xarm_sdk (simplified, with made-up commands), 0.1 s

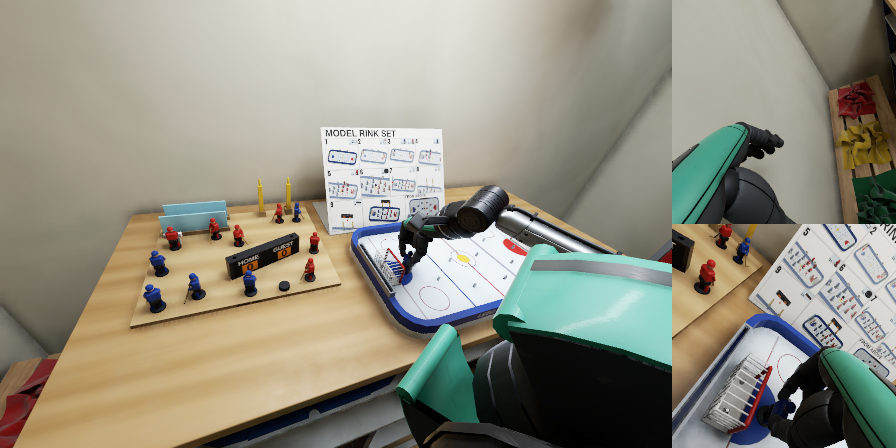R 287 -519 68, 1 -2 -100, 89 -45 1, 7, tips 15 32 124, 15 64 125, 7 45 62, -10 43 56, -22 42 51. L 313 464 232, 0 0 -100, -100 0 0, 96, tips 15 12 123, 21 -106 124, 4 -106 125, -13 -107 122, -28 -104 102. Base. Head -46 29. Camera 124 -64 440, 54 -63 -56, -71 -70 10
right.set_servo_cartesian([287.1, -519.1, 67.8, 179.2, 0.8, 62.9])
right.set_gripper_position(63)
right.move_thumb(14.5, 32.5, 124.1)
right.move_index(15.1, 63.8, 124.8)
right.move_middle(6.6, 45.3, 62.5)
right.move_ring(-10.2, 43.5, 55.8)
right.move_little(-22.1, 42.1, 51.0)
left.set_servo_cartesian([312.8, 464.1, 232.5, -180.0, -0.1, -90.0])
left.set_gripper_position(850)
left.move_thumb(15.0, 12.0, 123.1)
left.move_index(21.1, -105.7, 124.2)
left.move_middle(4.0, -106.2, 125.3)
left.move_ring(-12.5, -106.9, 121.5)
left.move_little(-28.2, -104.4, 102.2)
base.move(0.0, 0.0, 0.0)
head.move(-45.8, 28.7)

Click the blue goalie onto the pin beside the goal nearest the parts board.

right.set_servo_cartesian([286.8, -519.0, 70.8, 179.6, 0.8, 63.0])
right.set_gripper_position(0)
right.move_thumb(16.3, 47.0, 119.8)
right.move_index(17.0, 49.2, 120.4)
right.move_middle(6.6, 45.4, 62.5)
right.move_ring(-10.3, 43.7, 55.5)
right.move_little(-21.4, 41.3, 50.8)
left.set_servo_cartesian([314.1, 462.8, 232.9, -180.0, -0.1, -90.0])
base.move(0.1, 0.1, 0.0)
head.move(-45.6, 28.6)
